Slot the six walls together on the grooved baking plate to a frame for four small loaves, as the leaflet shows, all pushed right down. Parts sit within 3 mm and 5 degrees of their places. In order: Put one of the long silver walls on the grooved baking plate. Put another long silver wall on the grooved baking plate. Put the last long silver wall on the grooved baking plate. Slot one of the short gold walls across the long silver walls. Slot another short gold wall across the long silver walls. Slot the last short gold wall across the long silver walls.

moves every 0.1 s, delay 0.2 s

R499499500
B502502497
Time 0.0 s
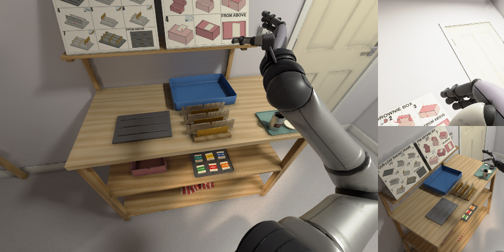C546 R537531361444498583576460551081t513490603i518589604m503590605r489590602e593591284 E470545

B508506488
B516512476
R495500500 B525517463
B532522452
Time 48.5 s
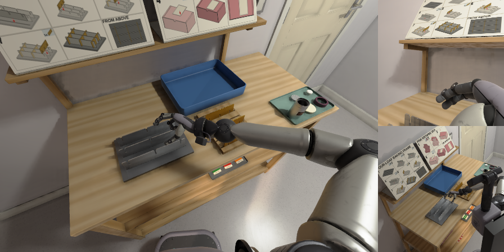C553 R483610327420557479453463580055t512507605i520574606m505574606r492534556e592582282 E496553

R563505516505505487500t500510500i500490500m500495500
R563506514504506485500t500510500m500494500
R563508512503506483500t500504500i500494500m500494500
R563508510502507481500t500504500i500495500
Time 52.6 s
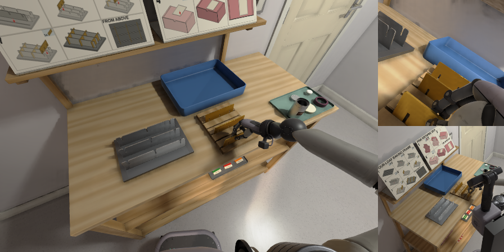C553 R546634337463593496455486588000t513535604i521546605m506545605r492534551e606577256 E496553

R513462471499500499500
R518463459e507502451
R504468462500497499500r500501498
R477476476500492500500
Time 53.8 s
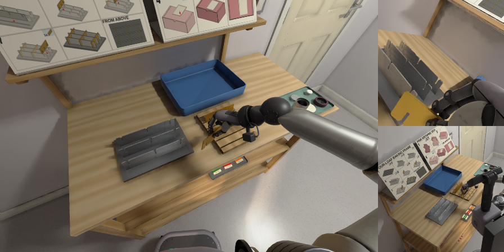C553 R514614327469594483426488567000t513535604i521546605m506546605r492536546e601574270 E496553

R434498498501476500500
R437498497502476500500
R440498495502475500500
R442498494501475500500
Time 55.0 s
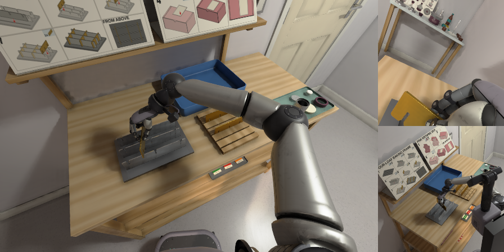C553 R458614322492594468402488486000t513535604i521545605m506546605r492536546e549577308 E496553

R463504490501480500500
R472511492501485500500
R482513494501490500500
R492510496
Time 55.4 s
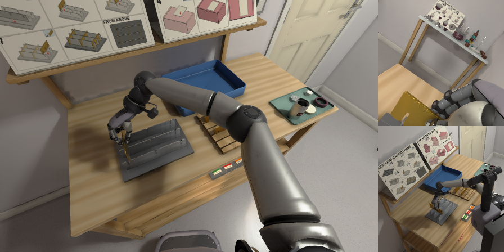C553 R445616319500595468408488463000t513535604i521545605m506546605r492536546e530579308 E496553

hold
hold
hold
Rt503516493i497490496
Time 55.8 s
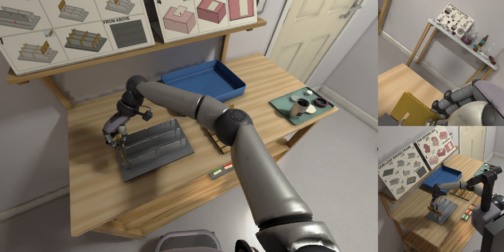C553 R443618318502595469410488459000t513535604i521545605m506546605r492536546e526580307 E496553

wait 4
R500504499501501499500
R500509499502501499500
R500514499
R500515499
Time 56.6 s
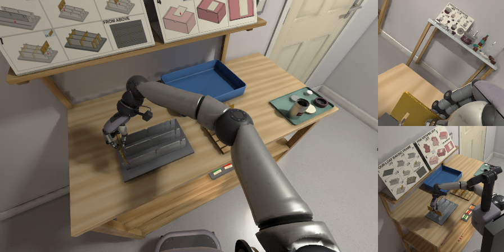C553 R443619318502595469409489459000t514535604i521545605m506545605r492536546e526581307 E496553

R500515499
R500513499
R500509499
hold
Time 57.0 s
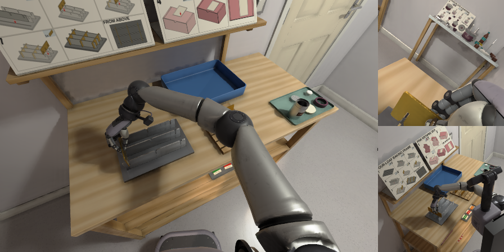C553 R443624318502595470409490459000t514535604i521545605m506545605r492536546e526583307 E496553

hold
hold
R500503499500501499500
R499508499
R499513498
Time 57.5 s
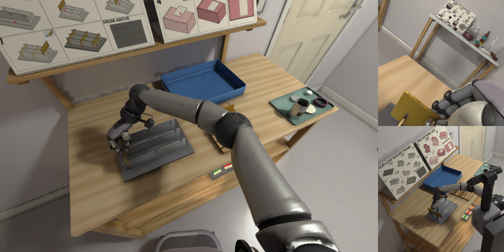C553 R443626318502595470409490459000t514535604i521545605m506545605r492536546e526583307 E496553

R499515498501501500500
R500516499
R500515499
R500514499500500500500
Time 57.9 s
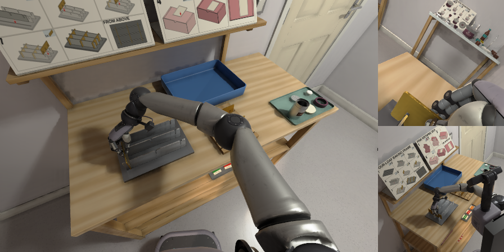C553 R443630318503595470409490461000t514535604i521545605m506545605r492536546e526585307 E496553

R500512499
hold
hold
hold
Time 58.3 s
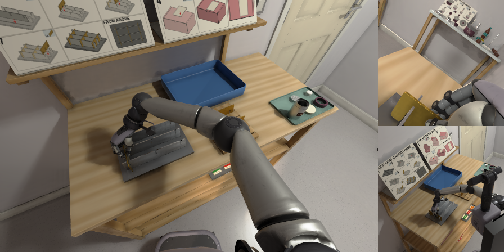C553 R443635318503595470409490461000t514535604i521545605m506545605r492536546e526587306 E496553

Rt502513495i498493497m499494497
Rt501504499i499498499m499498499
Rt500499500i500501500m500501500
Rt500498500i500502500m500502500
Rt500497500i500503500m501503500
Rt500496500i500504500m500504500
Rt500494500i500505500m500505500r500499504
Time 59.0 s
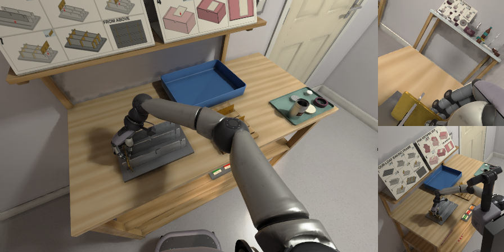C553 R443636318503596470409490461002t513533605i521547605m506547605r492536546e526587306 E496553

Rm499504500r500498506
Rt499497500i499502500m499502500r500498507
Rt499498500
Rr500500503
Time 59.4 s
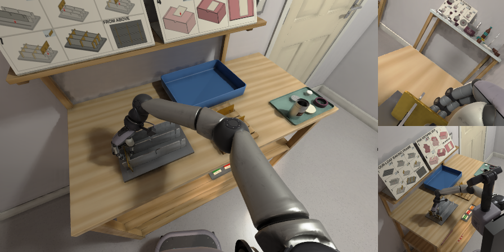C553 R443636318503596470409490461013t513527605i521552605m506552605r492534551e526588306 E496553

hold
hold
R499486499r500500501e501498501
R502473500i500501500
R514465506500503500500
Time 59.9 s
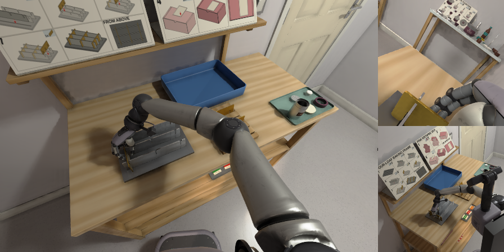C553 R443636318503595470409490461014t513526604i520552605m505553605r492534555e526587306 E496553

R529467513500507500500t500499500m500501500
R546476520499512501500i500501500
R558485523499515501500t500498500i500501500m500502500
R565491524499518501500e569497495
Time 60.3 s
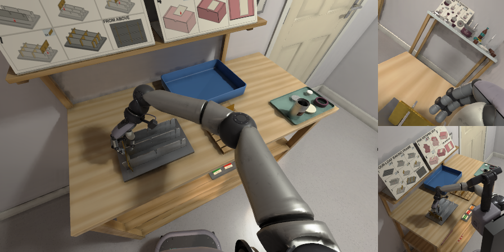C553 R449625321501596471407490465015t512526604i520553605m505553605r492534556e536582308 E496553

R567494523499520501500i500501500e568499490
R568496522499522501500e567500484
R568497520499523501500t500499500i500501500m500501500e564498479
R566498517499524500500e562497473
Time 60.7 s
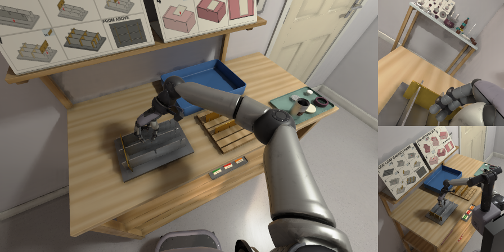C553 R470621329493595470402489486018t512524604i520554605m505555605r492534556e559581305 E496553

R563499514499524500500i500501500e558497469
R560499512499524501500e552497467
R557499510499524501500e547498465
R554499508499524501500
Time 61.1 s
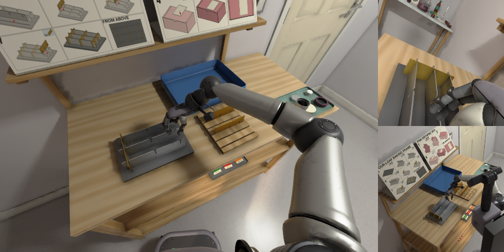C553 R492621335484595472402488514020t512523604i520555605m505556605r492534556e578580296 E496553

R552501506499524501500
R550501505499525501500
R549502504499525501500
R547502503499525500500
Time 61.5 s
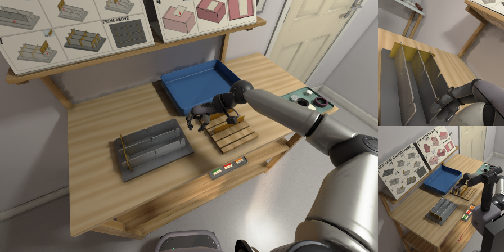C553 R510622338476594477410486541020t512523604i520556605m505556605r492534556e592579283 E496553

R546502501499524501500t500499500m500501500
R544502500499524501500
R543503500499524501500
R541503500499524501500
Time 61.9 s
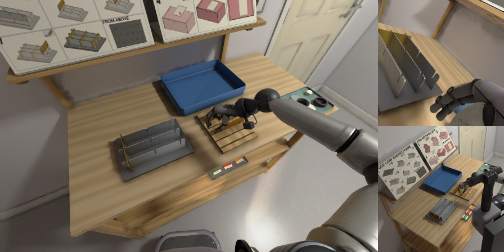C553 R526622340469594484425486565021t512523604i520556605m505556605r492534556e600578270 E496553

R537504504499524500500
R523508516499520500500
R507512529500514500500e494505513
R494514535500508500500e489506527
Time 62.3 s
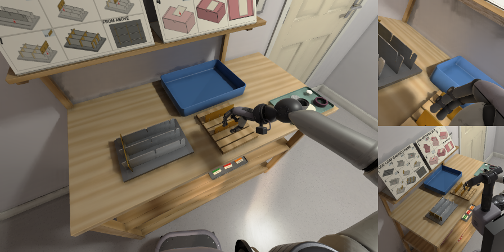C553 R539624341464593493447486583021t512522604i520556605m505556605r492534556e604577261 E496553

R488512533e487506529
R490507521e491503519
Re495502510
R498500502
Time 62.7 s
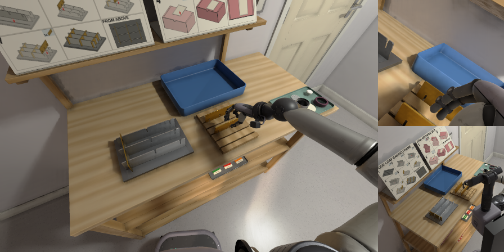C553 R539628351464593495455487588021t512522604i520556605m505557605r492534556e601578269 E496553

hold
hold
hold
hold
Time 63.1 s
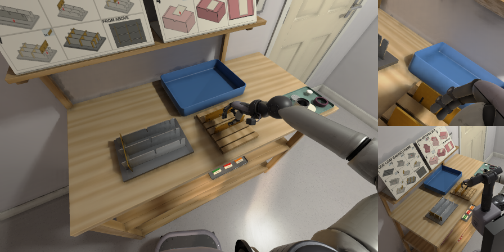C553 R538628353464593496455486588021t512522604i520556605m505557605r492534556e600579270 E496553

R498499500
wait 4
R499507499t500501500m500499500
R499516499
R499522499t501506499i500497499m500498499r500500499
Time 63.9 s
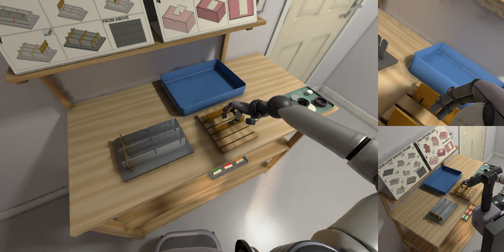C553 R538628353464593496455486588021t512522604i520556605m505557605r492534556e600579271 E496553

R499521499t500501500i500499500m500499500r499500500
R500515499r499500500
Rr500500501
Rt500499500r501500500
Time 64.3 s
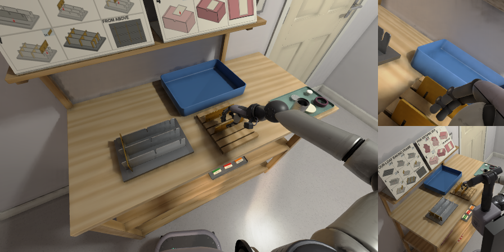C553 R538635353464593496455487588017t513525604i520554605m505555605r491534555e600580272 E496553

Rt500504500i500496500m500496500
Ri500495500m500495500
Rt500505500i500495500m500495500
Rt500504500i500495500m500495500
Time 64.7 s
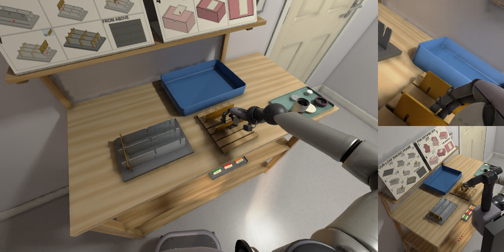C553 R538636353464593496455486588015t512526604i520553605m505553605r492534555e600580272 E496553

Rt500504500i500495500m500495500
Rt500504500i500495500m500495500
Rt500504500i500494500m500495500
Rt500505500m500496500
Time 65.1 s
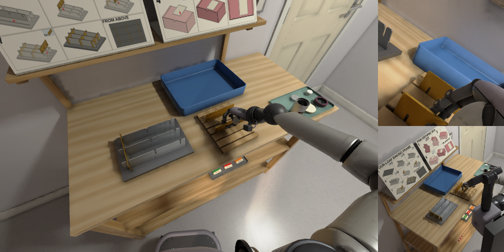C553 R538636353464593496455486588004t513531604i520547606m506547605r492534555e600580272 E496553

Rt501506498i499497498m500498498
Rt501512495i498495497m499496497r500500498
Rt502517492i498493496m499493496
Ri498494496r500500497
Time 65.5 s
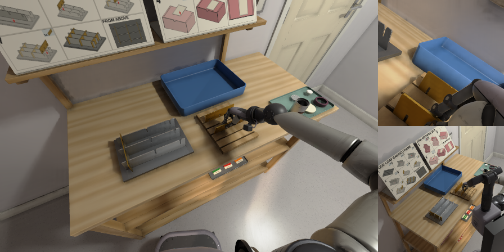C553 R538636353464593496455486588000t513532605i520544606m506544605r492534555e600580272 E496553

Rt502519493i498492497m499493497
Ri498491496r500500498
Rm499492496r500500498
hold
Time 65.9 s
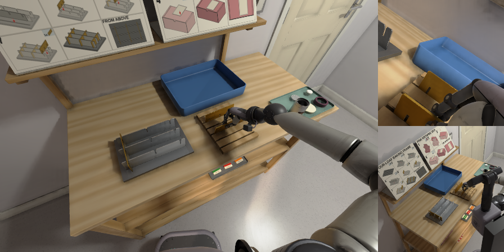C553 R538636353464593496455486588000t512533604i520544606m505544605r492534552e600580272 E496553

Rr500500498
R499493500
R499483500r500500498
R501472495499500499500
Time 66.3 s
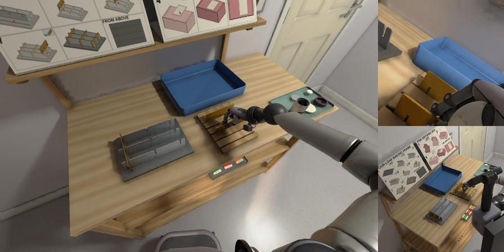C553 R538636353464593496455486588000t512533605i521543606m504543605r492534550e600580272 E496553

R505465486
R511463475r499501499
R517465464499499500500
R511469466499496500500
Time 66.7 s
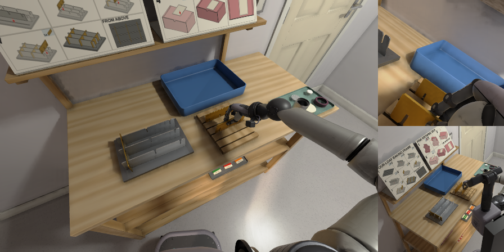C553 R539627350465593495455488589000t512533605i521543606m504544605r492534548e602577267 E496553

R494475480500489500500
R475482499500483500500r500501499
R462488514500478500500
R455492520500477500500e478502549
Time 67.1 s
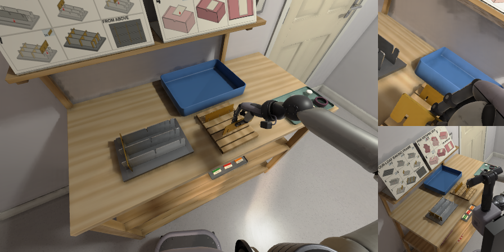C553 R541618342465593493449488585000t512533605i521543606m504544605r491535548e604576262 E496553

R453494519501476500500e474503549
R453495516501477500500e471504547
R453496512502477500500e467503544
R453496509502477499500e466504540
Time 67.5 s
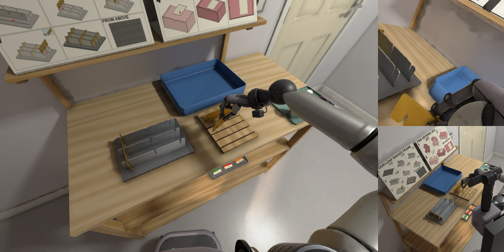C553 R527615347468593484429488569000t512533605i521543606m504544605r491536547e596576278 E496553

R454496506502477499500
R454496503501477500500
R455497500501477500500i497490495m501492496r500501500
R455498496501477500500
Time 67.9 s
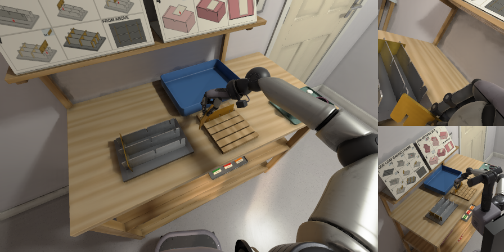C553 R512614350474594478413487547000t512533605i521543606m504544605r491536547e584577291 E496553

R455498493501477500500
R456498489501477500500
R456498486501477500500
R456498482501477499500
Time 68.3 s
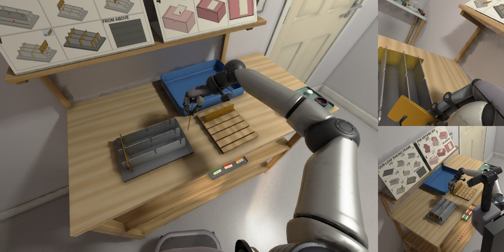C553 R498613349481594472403487522000t512533605i521542605m507544606r491536547e571577300 E496553

R456499479501476499500
R457500476501476499500
R457500473501477500500
R459500470501477500500
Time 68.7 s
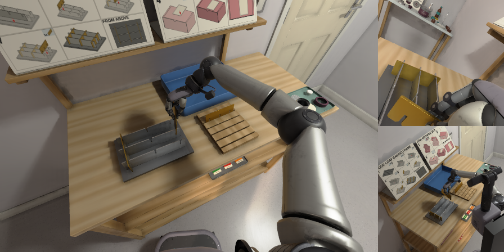C553 R483613343490594469401487494000t512533605i521542605m507544606r491537547e557577306 E496553

R460500468501478500500e462506505
R466504470501481500500t503519492i496492497m498492496
R475511477501486500500
R485514485501492500500
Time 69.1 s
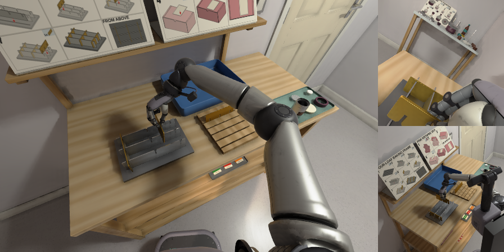C553 R470614334498595468406488468000t512533605i521542605m507544606r491537547e545578308 E496553

hold
hold
hold
R500500499500500500500
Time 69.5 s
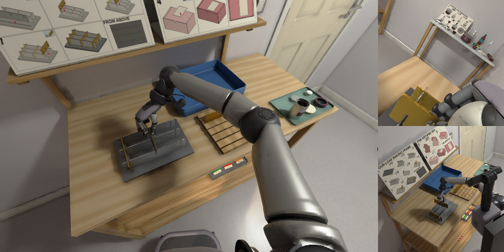C553 R465618329501595469410488459000t512533604i519543606m505544606r491537547e541581308 E496553

hold
hold
R500501498502502498500
R500504497503504497500
R499509497503504497500
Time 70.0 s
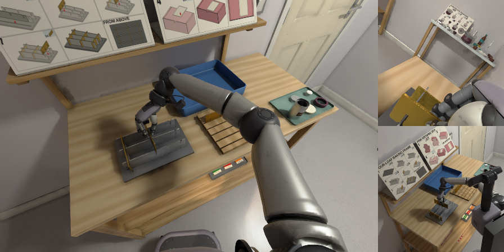C553 R465619329501595468410488459000t512533604i519544606m505544606r491537547e542581308 E496553

R499514498502503498500
R499516498
R500516499
R500511499
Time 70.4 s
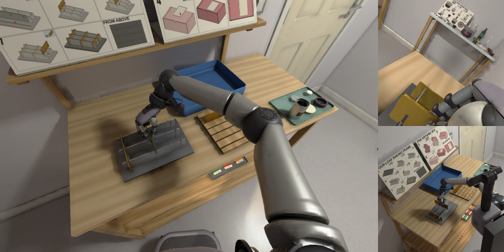C553 R465622329503596471408492462000t512533604i519544606m505544606r491537547e543581308 E496553

hold
hold
hold
hold
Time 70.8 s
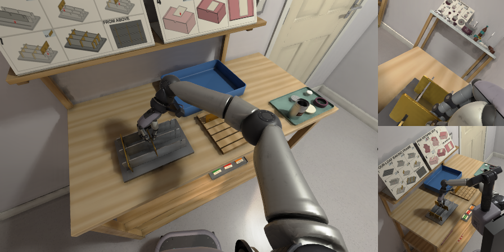C553 R465626329503596471408492463000t512533604i519544606m505544606r491537547e543582308 E496553

R499503498
R499507498501500501500
R499512498
R500515499
R500516499
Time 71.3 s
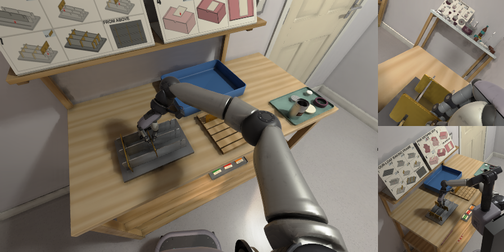C553 R465628329503596472408492463000t512533604i519544606m505544606r491537547e543583308 E496553

R500516499e499511499
R499514499
R499511499
R499507499
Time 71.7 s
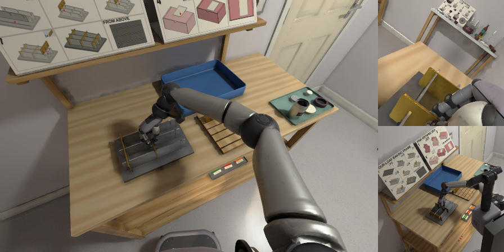C553 R465633329502596472408491463000t512533604i519544606m505544606r491537547e543586308 E496553

hold
Ri499491496m499491495
hold
hold
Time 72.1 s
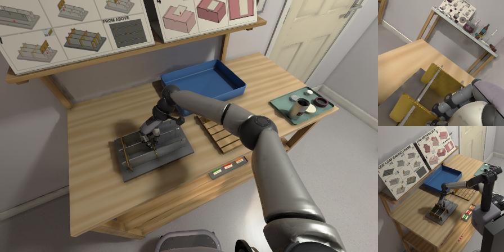C553 R465635329502596472408491463000t512533605i521543605m505544605r491537547e543587307 E496553

hold
R500500499t502514495i498494498m499493497
Rt501505499i499498499m500498499
Rt500499500i500501500m500501500
Rt500498500i500502500m500502500
Rt500497500i500503500m500503500
Rt500496500i500504500m500504500
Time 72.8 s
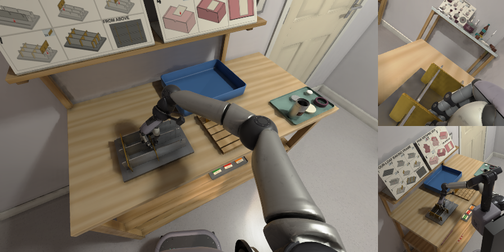C553 R465635329502596472408491463002t512531605i521545606m505546606r491537547e543587308 E496553

Rt500494500i500507500m500507500r500499504
Rt500496500r500498505
Rr500498506
Rr500499505
